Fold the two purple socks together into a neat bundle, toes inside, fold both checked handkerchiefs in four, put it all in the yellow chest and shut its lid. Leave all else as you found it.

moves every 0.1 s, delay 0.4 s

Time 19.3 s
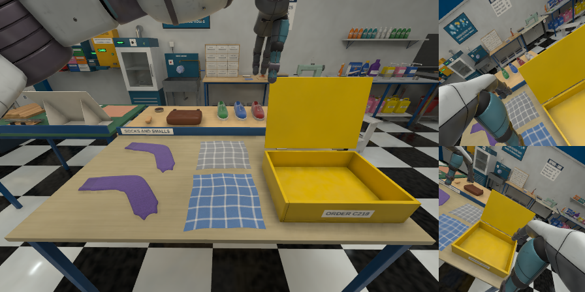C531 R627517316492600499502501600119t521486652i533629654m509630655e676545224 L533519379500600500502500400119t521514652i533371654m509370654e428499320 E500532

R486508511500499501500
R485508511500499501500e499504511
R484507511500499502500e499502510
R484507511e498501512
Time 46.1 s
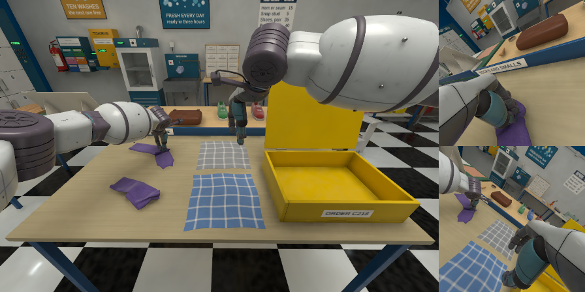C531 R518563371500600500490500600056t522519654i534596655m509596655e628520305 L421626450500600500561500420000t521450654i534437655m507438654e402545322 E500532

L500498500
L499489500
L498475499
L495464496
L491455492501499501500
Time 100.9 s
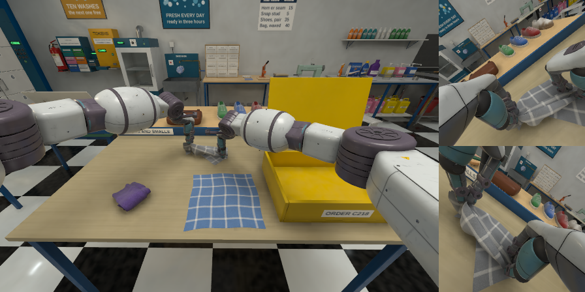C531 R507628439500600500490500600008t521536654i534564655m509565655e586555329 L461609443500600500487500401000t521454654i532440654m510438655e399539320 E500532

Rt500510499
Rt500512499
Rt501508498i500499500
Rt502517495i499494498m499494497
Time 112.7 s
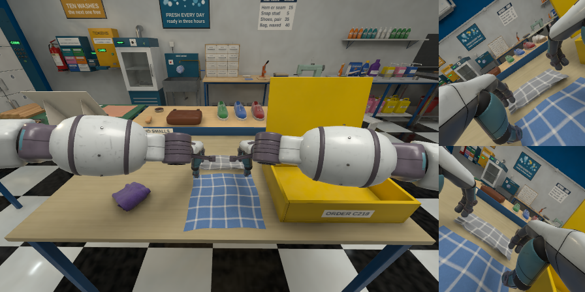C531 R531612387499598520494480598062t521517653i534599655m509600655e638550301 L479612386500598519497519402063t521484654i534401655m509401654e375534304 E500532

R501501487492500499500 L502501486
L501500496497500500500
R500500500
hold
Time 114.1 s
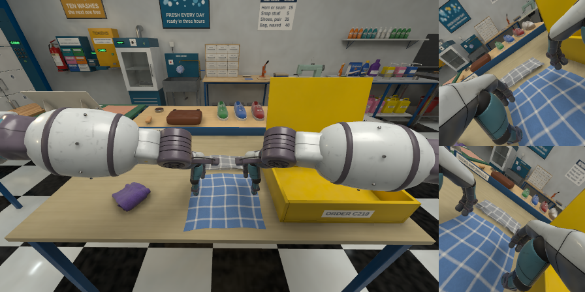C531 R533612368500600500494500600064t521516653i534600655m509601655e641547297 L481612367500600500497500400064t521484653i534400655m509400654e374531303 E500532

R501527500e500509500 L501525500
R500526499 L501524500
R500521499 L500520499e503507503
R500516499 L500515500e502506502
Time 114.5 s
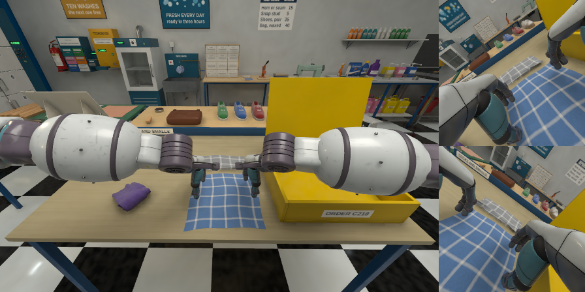C531 R533618367500600500494500600064t521516653i534600655m509601655e641550297 L481618366500600500497500400064t521484653i534400655m509400654e374535303 E500532

R500511500 L500510500e501505501
R500506500 L500505500
hold
hold
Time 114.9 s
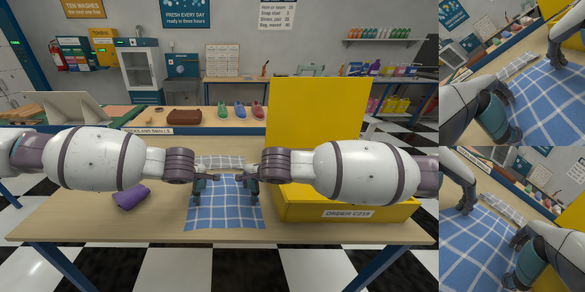C531 R534627367500600500494500600064t521516653i534600655m509601655e641553297 L481626366500600500497500400064t521484653i534400655m509400654e375538304 E500532

Rt500505501i500496500m500496500 Lt500495500i500504500m500503500
Rt500507500i500495500m500495500 Lt500493500i500505500m500505500
Ri500495500m500495500 Li500505500
Rt501505500i500495500m500495500 Li500505500m500504501
Ri500494500m500495500 Lt500495500i500505500m500504501
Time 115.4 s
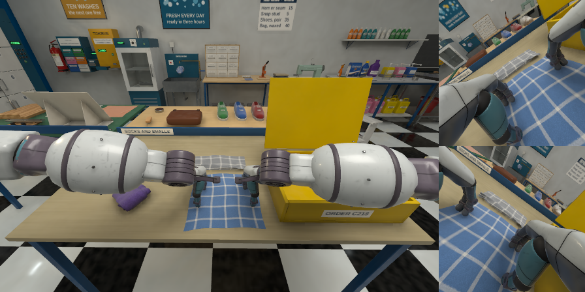C531 R533628367500600500494500600065t521516653i534601655m509601655e641554298 L482628367500600500497500400064t521484653i534400655m509400654e376539305 E500532

Rt501505500i500494500m500495500 Li500506500m500505500
Ri500494500m500495500 Lt500495500i500506500m500505500
Ri500494500m500495500 Li500506500m500505500
Rt501505500i500493500m500495500 Lt500495500i500506500m500505500
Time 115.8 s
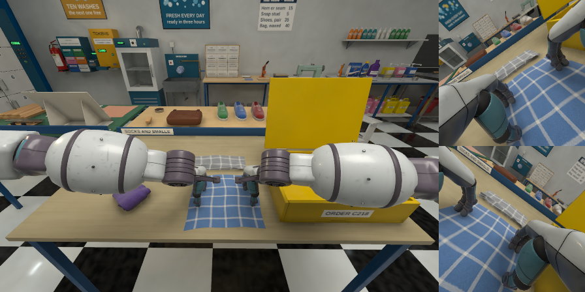C531 R533628367500600500494500600057t521518653i534595655m509595654e641554298 L482627367501600500497500400055t521480653i534406655m509405654e376539306 E500532

Rt501506500i500493499m500495500 Lt500494500i500506500m500505500
Ri500492499m500495500 Lt500493500i500506500m500505500
Rt501506500i500493500m500495500 Lt501492499i500506499m500505500
Rt500506500m500495500 Lt501492499i500506500m500505500
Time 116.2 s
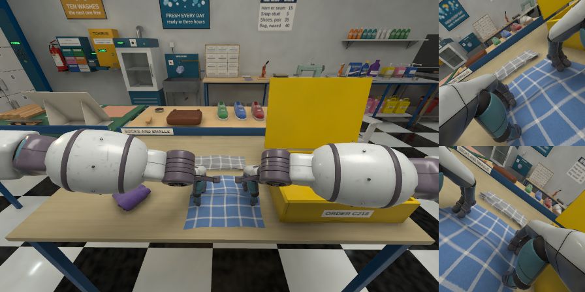C531 R533628367500600500494500600049t521520653i534590655m509589654e641554298 L482627366500600500497500400046t521478654i534413655m509411654e376539305 E500532

Rt500507500i500495500m500495500 Lt501492499i500505500m500505500
Rt500507500i500494500m500495500 Li500505500m500505500
Rt501508500i500493500m500495500 Lt500495500i500506500m500505500
Rt501509500i500494500m500495500 Lt500495500i500506500m500505500
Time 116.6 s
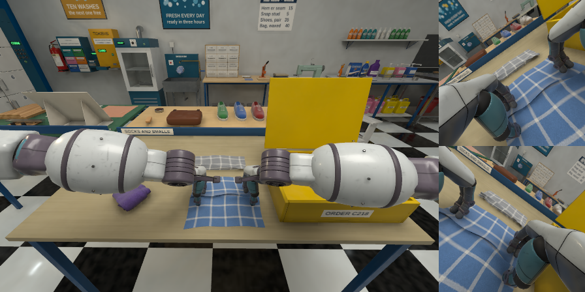C531 R533628367500600499494501600040t521522653i534582655m509582654e641554298 L482627366501600499497499400036t521475654i534421655m509417654e376539306 E500532

Rt501509499i500493499m500495500 Lt500495500i500506500m500505500
Rt501510499i499493499m500495500 Lt500494500i500507500m500505500
Rt500510499i499494500m500495500 Lt500494500i500507500m500505500
Rt500509499i500495500m500495500 Lt500494500i500508499m500505500
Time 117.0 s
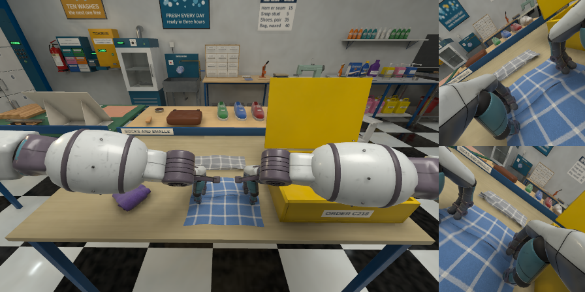C531 R533628367500600499494501600030t521526654i534576655m509576655e641554298 L482627367501600500497500400023t522469653i534427655m509424654e376539305 E500532

Rt501509500i500495500m500495500 Lt499494500m500505500
Rt501508500i500494500m500494500 Lt500493500m500506500
Rt501509500m500494500 Lt500492499m500506499
Rt500511499 Lt500495499m500502499
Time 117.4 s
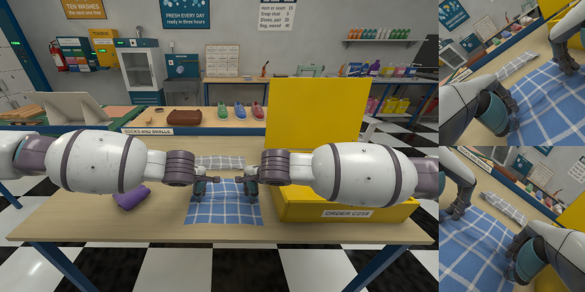C531 R533628367500600499493501600016t521532654i533567655m509569655e641554298 L482627367501600500497500400010t522463654i534434656m509431655e375539305 E500532

R501506502501500500500t500512499 Lt500486496i498505498m499506497
Rt501513499 Lt501478493i497509497m498510495
Rt501509498m500499499 Lt502472490i496511495m498513493
Rt502518495i499495498m499495497 Li497510496
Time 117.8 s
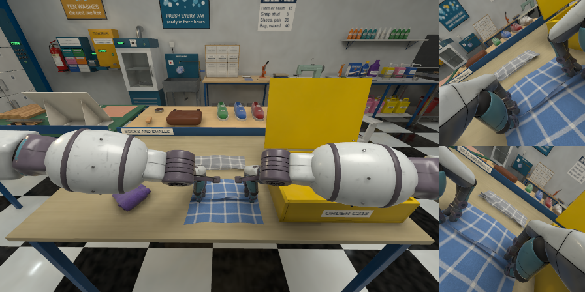C531 R533628367500600499493501600007t521535655i534562655m509563655e641554298 L482627367501600500497500400004t522460654i534439655m509434656e375539306 E500532

Rt503525492i498492497m498492496 Lt502479492
R501506502t503528490i497491496m498490495
hold
Rm500491495
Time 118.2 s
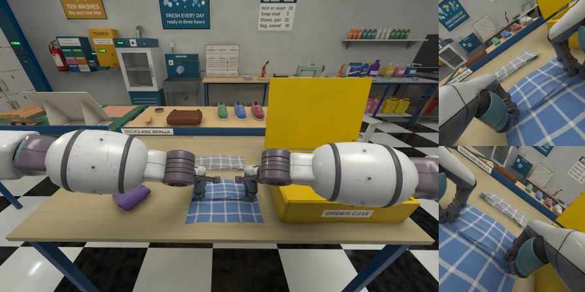C531 R533628367500600499493501600000t520540655i533560654m509560655e641554298 L482628367500600500497500400000t522453652i533443653m508438653e376539306 E500532

hold
hold
hold
L499503501
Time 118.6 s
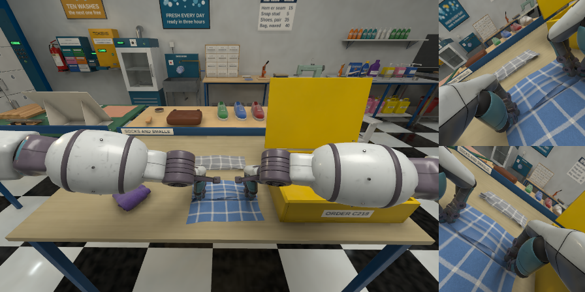C531 R533628367500600500493500600000t520545654i533559654m507559654e641554298 L482628367501600500497500400000t522453652i533443653m508438653e376539305 E500532

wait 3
R501504501t502522492i498494497m497494496 L499501501t502483494i498503499m500505497
R501501501t501505497i501511503m499508500 L499499501t500499498i501491501m501491500
R501499501t500486500i501519501m500522501 L499496501t499517501i501474502m501476501
R500495500t500477501i502527500m500528502 L500494501t499525502i501474501m500480501
R500492500t499478501i500522499m499521500 L500492500t500520501i500477500m500481501
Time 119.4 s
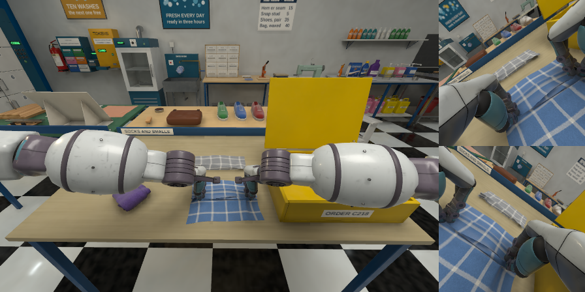C531 R533628367500600500493500600000t521545654i533559654m510559654e641554298 L482628367501600500497500400000t522453652i533443653m508438653e375539305 E500532

R500492500t500490500m499511499 L500493500t500509500i499488499
R500493500 L500494500i499494500
R500494500 L500495500
R500495500 L500495500
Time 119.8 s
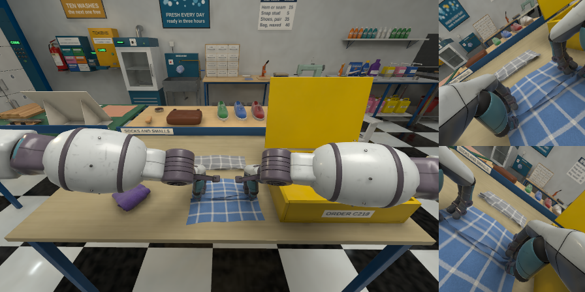C531 R534627367500600500494500600023t522535653i535577655m510580655e641554297 L481626366500600500497500400026t521466653i534421655m509419654e375538304 E500532

hold
R500505500 L500505500
R500514500 L500514500
R500516500 L500517500
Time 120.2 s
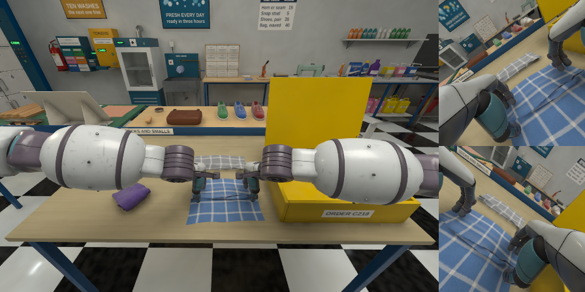C531 R534624367500600500493500600045t521525653i534590655m509590654e642552297 L481623366500600500497500400046t521475653i533409655m509409654e375537304 E500532

R500513500e499503501 L500513500
R500506500 L500506500
Rt500503500i500498500m500499501 Lt500497500i500502500m500501500
Rt500505500i500494500m500496500 Lt500494500i500506500m500504500
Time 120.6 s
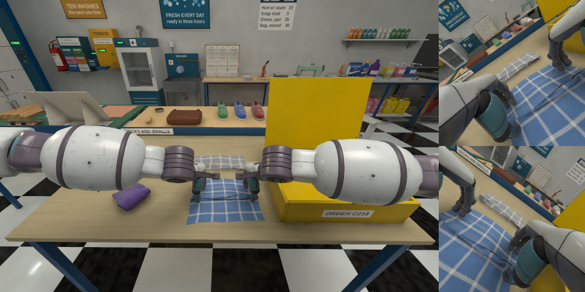C531 R534625367500600500493500600045t521525653i534590655m509591654e641554297 L481625366500600500497500400046t521475653i533409655m509409654e375538305 E500532

hold
Rt501505500i499494500m500495500 Li500506500m500504500
Rt501505500i499494500m500496500 Lt500496500i500506500m500504500
Ri500494500m500496500 Lt500496500i500506500m500504500
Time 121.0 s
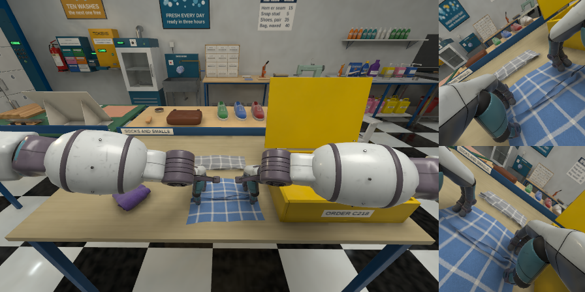C531 R533628367500600500493500600044t521526653i534590655m509590654e641554298 L482627367501600500497500400045t521474653i533409655m509409654e375540305 E500532

Rt500505500i500494500m500495500 Li500506500m500504500
Rt500505500i500494500 Lt501495500i500506500m500504500
Rt500506500i500494500m500496500 Li500506500m500504500
Rt500506500i500494500m500495500 Lt500495500i500506500m500504500
